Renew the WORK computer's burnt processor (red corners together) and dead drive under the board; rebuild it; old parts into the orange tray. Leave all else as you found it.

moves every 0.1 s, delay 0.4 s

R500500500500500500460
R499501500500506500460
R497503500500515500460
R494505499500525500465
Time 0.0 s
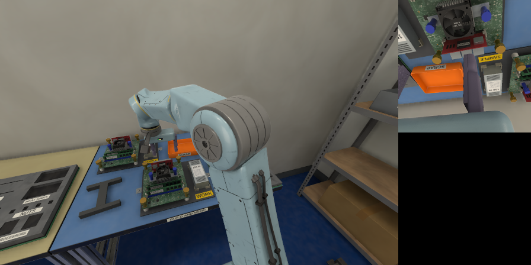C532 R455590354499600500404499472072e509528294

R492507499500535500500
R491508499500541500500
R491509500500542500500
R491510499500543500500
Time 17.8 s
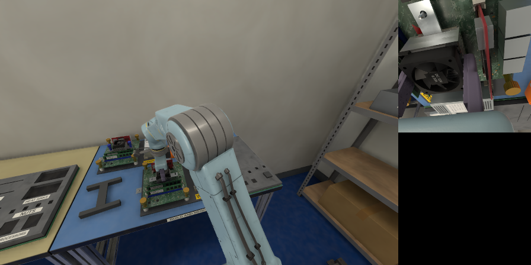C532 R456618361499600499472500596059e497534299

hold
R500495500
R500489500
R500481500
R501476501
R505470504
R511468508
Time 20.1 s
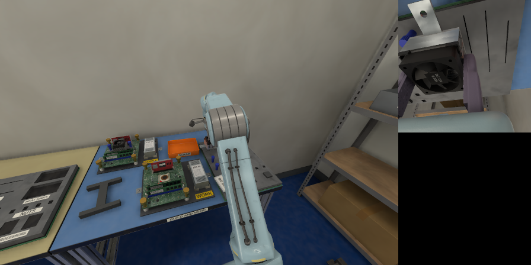C532 R512610408499600500472500596058e515545328

R500499499
hold
R499500500
R499504499
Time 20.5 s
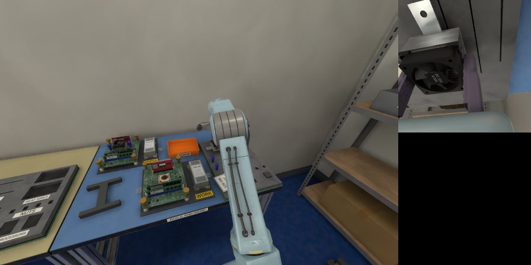C532 R519618415499600500472500596058e518550335

R499509499
R500511500
R500509500
hold
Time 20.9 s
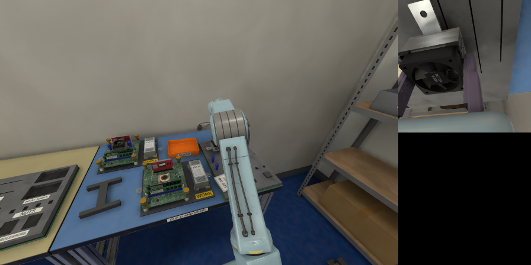C532 R519618415499600500472499596058e518550335

R500501500
hold
hold
R500500500500500500510
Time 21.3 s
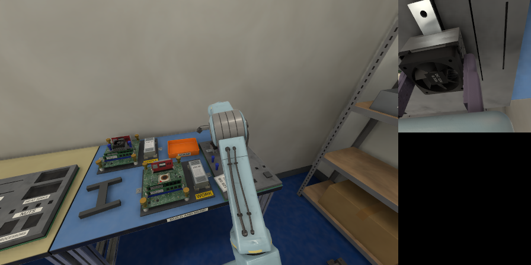C532 R519623414499600500472500596058e518551336

R500500500500500500509
hold
hold
hold
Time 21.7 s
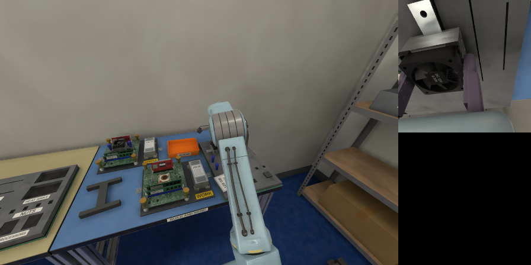C532 R519623414499600500472500596058e518551336

hold
R500499501
R500496502
R500489502
R499481500500500500483
R497474498
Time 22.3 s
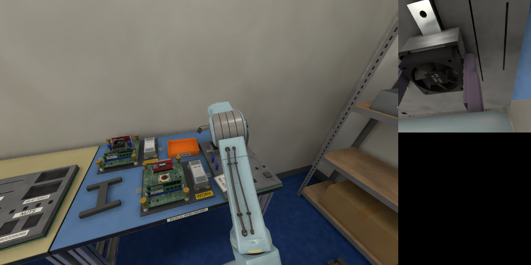C532 R519623414499600500472500596068e518551336

R493473494
R481476483
R468481472
R459485465
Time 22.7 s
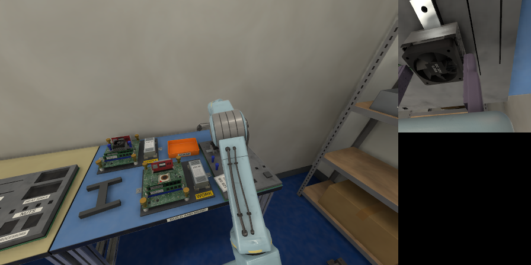C532 R519618415499600500472500596068e518551336

R458489463
R455491461500500500500
R455493461
R456495462
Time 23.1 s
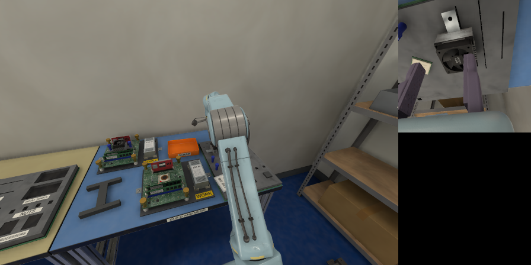C532 R511608408499600500472500596051e515544328

R456496461
R455498461
R455499461
R455501461
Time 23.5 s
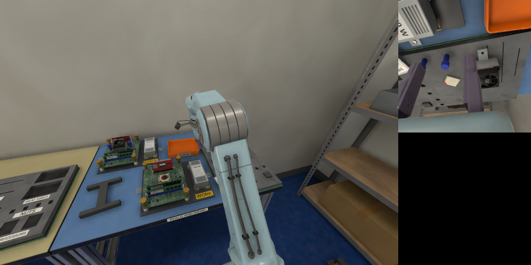C532 R492604391499600500472499596051e509536313

R457505463
R465510470
R476516479
R488526490
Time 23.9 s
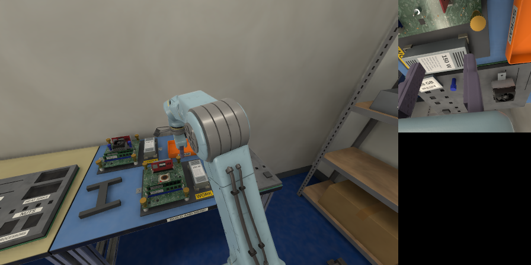C532 R472603374499600500472500596051e504532302

R496535497
R500532500
R501522500
R500511500
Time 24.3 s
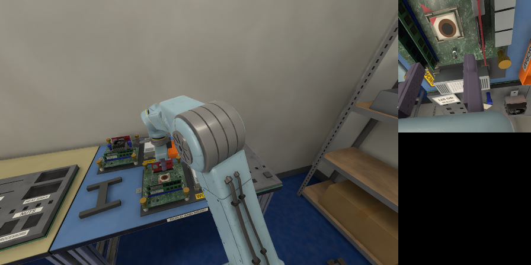C532 R457607360499600500472500596051e500531296

R500504500
hold
hold
R500506500
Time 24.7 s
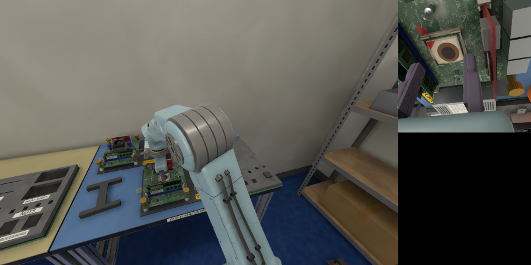C532 R456620359499600500472500596051e497533299

R500512500
R501512499
R501508497
R501504497
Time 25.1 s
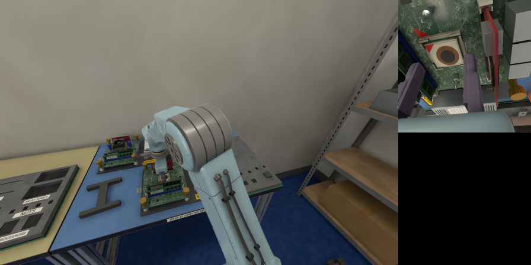C532 R456621359499600500472500596051e496534299

hold
hold
R500500500500500500487
hold
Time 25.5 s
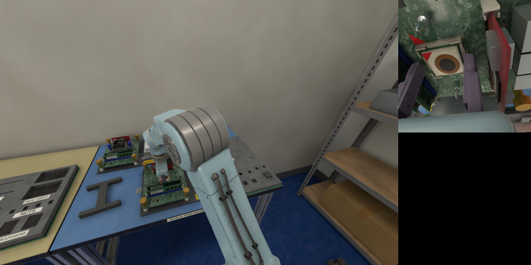C532 R456625359499600500472500596051e495534300

hold
hold
hold
R500500500500500500494
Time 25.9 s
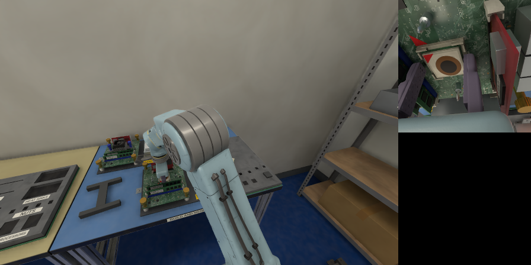C532 R456626359499600500472500596046e495534300

hold
hold
R500495500
R500490500
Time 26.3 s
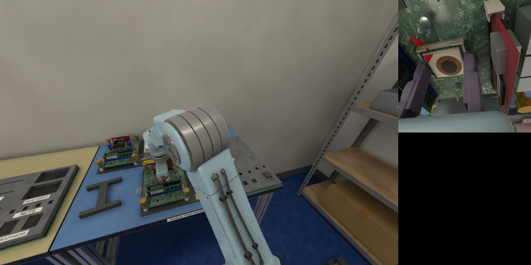C532 R456626359499600500472500596041e495534300

R500482500
R500475500
R500468500
R501464502
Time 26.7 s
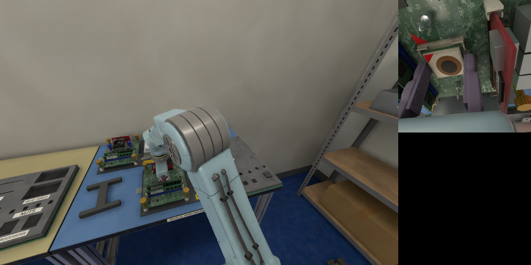C532 R456624358499600500472500596041e495534299

R506471512
R511482526500501500500
R517493540500502500500
R523500548
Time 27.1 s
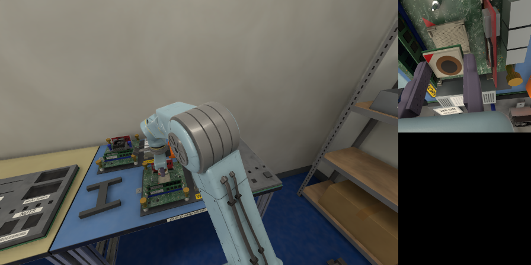C532 R456612359499600500472500596041e498532297

R525505553500502500500
R525507553
R524509552500501500500
R524511552501502500500
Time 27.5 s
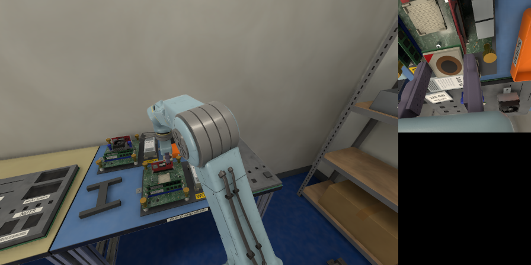C532 R462605372499600500474500596041e500533301

R524514552
R523516549500501500500
R521520545500501500500
R517522538501502500500
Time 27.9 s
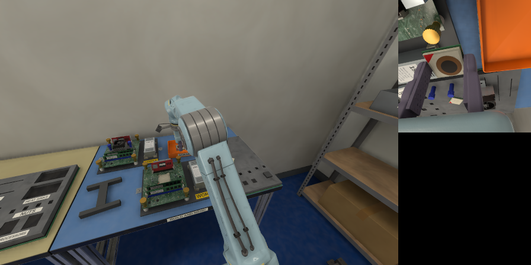C532 R473608395499600499476500597041e499542317

R510520522501501500500
R504517508
R500509501
R499503500
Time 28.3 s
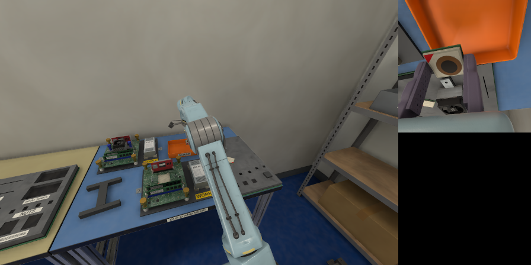C532 R483616416499600499478500598041e501556335

hold
R500500499
hold
R500500500
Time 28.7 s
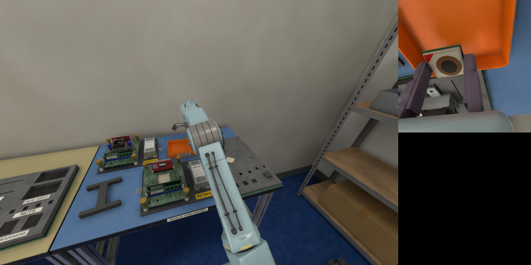C532 R484622420499600500479500598041e502562341

R500506501
R500512501
R500517502
R500519502
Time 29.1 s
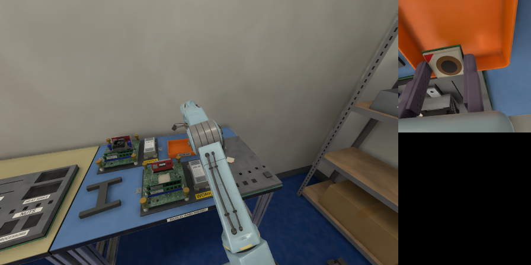C532 R484622420499600500479500598041e502562341

R500517501
R500511500
R500505500
hold
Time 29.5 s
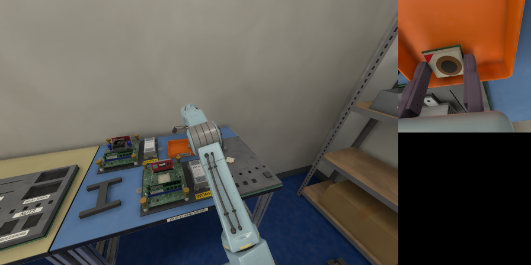C532 R484628420499600500479500598041e501564342

R500500500
hold
R500500500500500500510
R500500500500500500507
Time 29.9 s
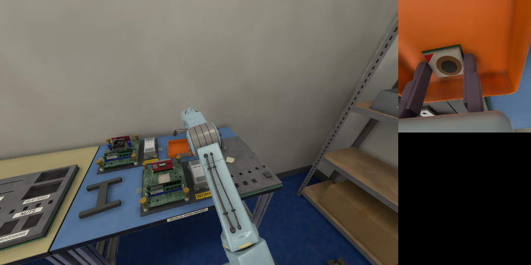C532 R484632421499600500479500598041e501565343

hold
hold
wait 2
R500499502
R499496503
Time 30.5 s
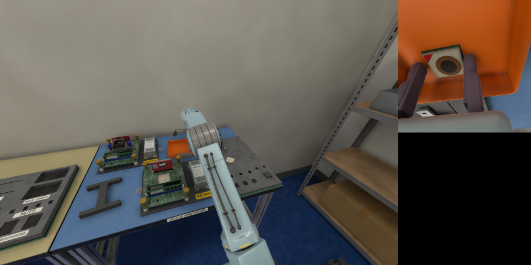C532 R484632421499600500479500598048e501565343

R500488502
R500480500500500500503
R501469499
R504463497500497500500
R518464488500490500500
R532472479500482500500
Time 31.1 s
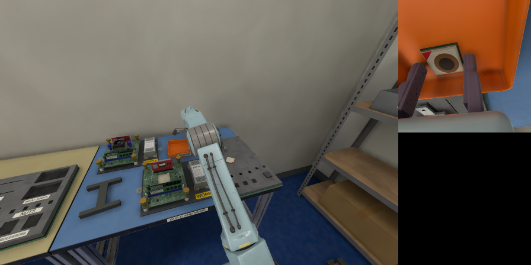C532 R484630421499600500479500598048e501566343

R541481471500475500500
R546489467500471500500
R548495466499471500500
R549500466499471500500
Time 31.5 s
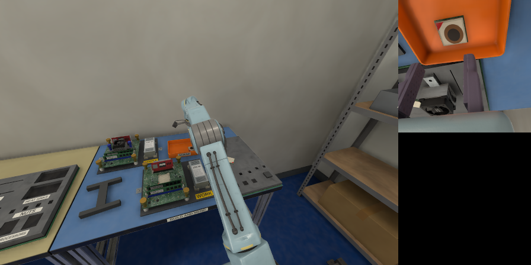C532 R488616419499600500472500596051e504559339

R548506467500471500500
R546511467500472499500
R539519472500476499500
R530525479500481500500
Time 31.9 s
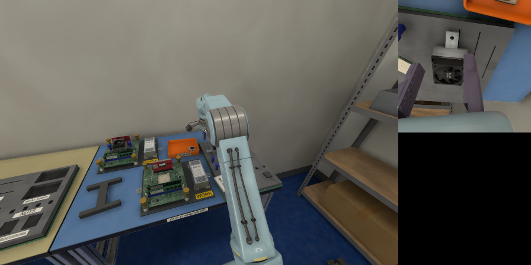C532 R507610405499600500436499577051e516543326

R517525489499490500500
R506520496
R500512500
hold
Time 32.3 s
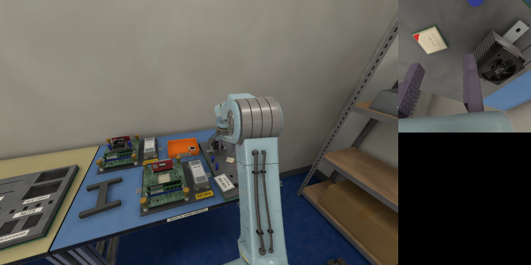C532 R527615392499600501410499544051e527534316

hold
hold
R500507500
R500513500
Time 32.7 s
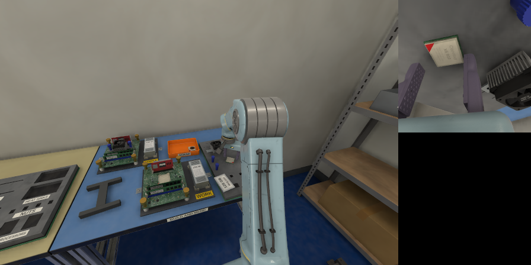C532 R531624388499600500407499536051e530535317

R501512500
R503507499
R503504499
hold
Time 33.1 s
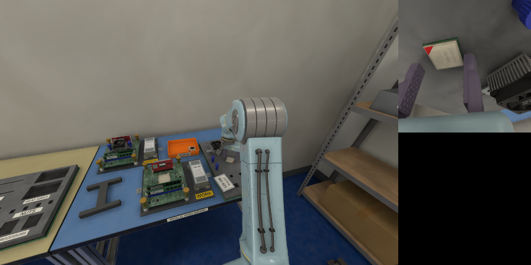C532 R531626388499600500407499536051e529535317

hold
R500499500500500500487
hold
hold
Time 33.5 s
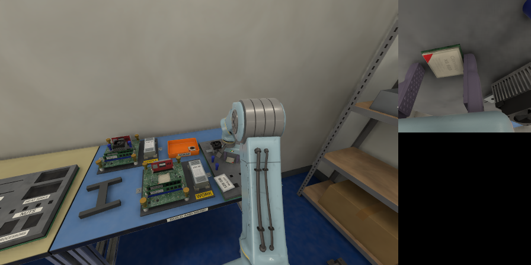C532 R532629388499600500407499536051e530536319

hold
R500500500500500500493
hold
hold
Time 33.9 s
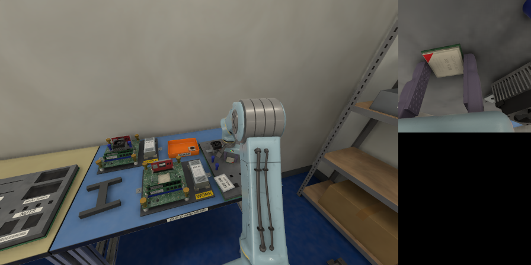C532 R532629388499600500407499536042e530536319

hold
R500493500
R498484499
R490474496501504500500
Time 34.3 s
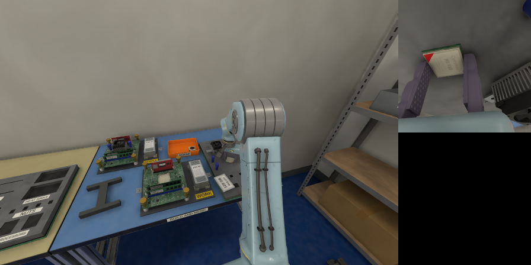C532 R532629388499600500407499536041e530536319

R478468492500508500500
R464467486500512500500
R453472482500516500500
R447477479500518500500
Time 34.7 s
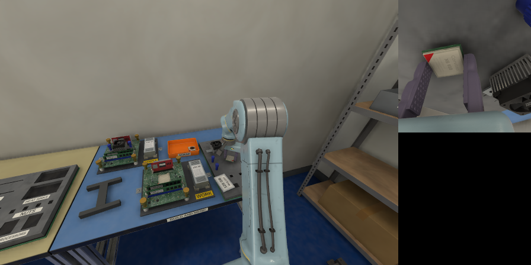C532 R531624388499600500407499537041e530535317

R445481479499519500500
R446485479499519500500
R443487478500519500500
R443490478500519500500
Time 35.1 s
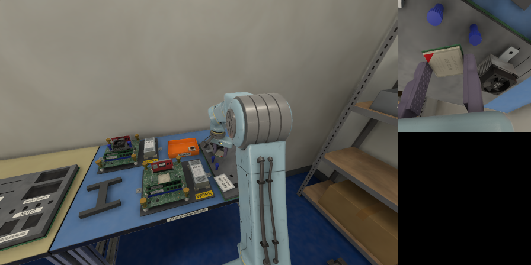C532 R514611381499600501417499556041e524530307

R443492479500520500500
R443496479500520501500
R445500478500519501500
R449508480500518500500
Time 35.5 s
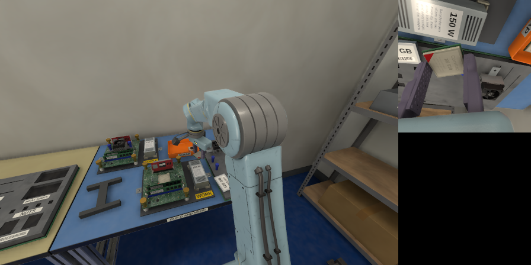C532 R490604371500600500436500577041e517528300

R458516484500515500500
R476529491500509501500
R492537497
R500533500
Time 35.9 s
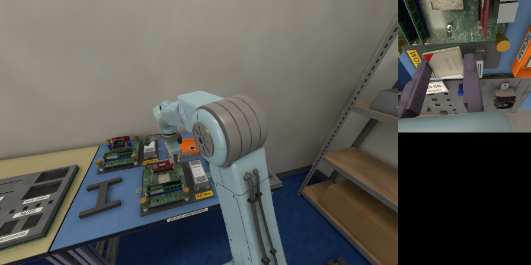C532 R465603362500600500462500592041e509529296

R501524500
R501512500e500503507
hold
hold
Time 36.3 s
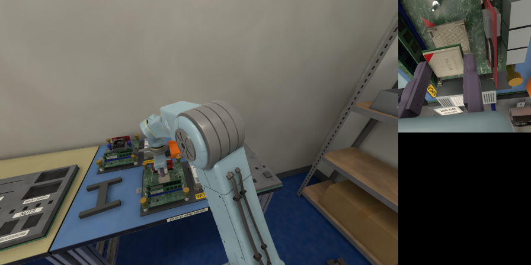C532 R456616358499600500472500596041e501532298

hold
R500505500
R500510500
R500511500
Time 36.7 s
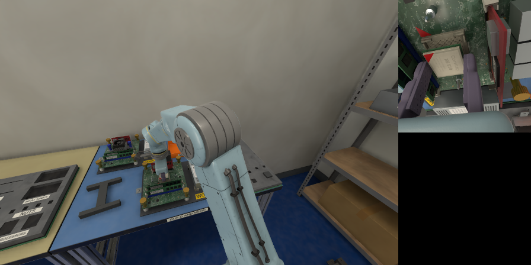C532 R456621358499600500472500596041e500533301

R500509500
hold
hold
hold
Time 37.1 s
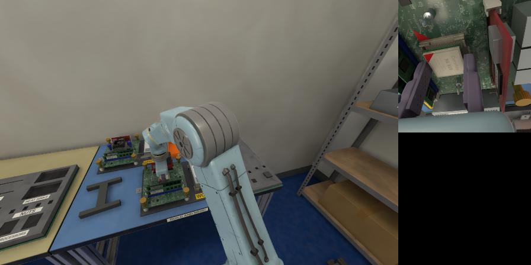C532 R456624358499600500472500596041e500533301

R500500500500500500510
R500500500500500500509
hold
hold
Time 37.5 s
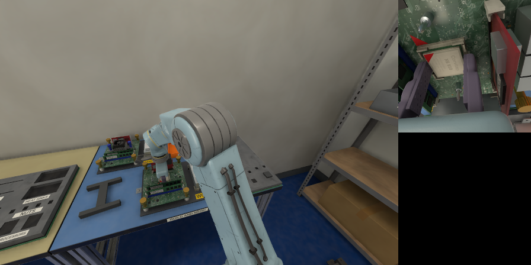C532 R456625358499600500472500596041e499534302

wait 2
R500499502
R500496503
R500488502
R500479500
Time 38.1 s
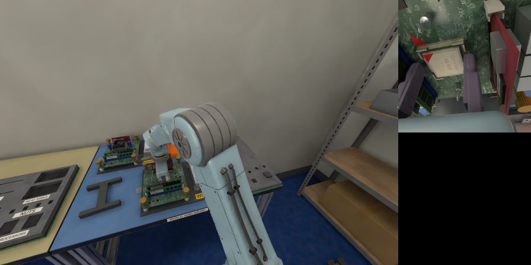C532 R456625358499600500472500596050e499534302

R500466500
R500457501500500500517
R505463504
R512474511
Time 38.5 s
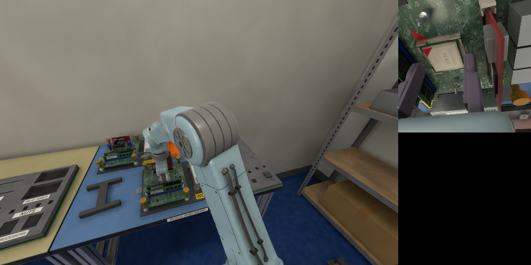C532 R456622359499600500472500596050e500534302

R525485523
R537492533
R543497538
R545499540
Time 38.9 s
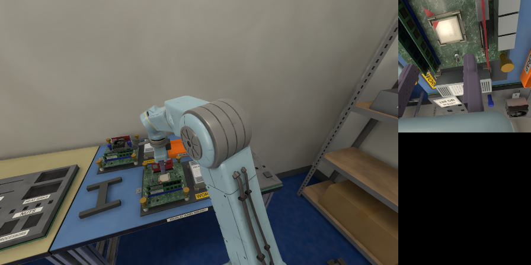C532 R458606361499600500472500596065e503531298

R546501541
R546504541
R544505539
R544506540
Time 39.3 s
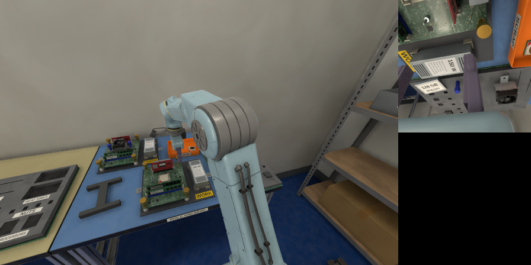C532 R474602375499600500472500596067e508531303

R545508540
R545510540
R542512537
R538515533
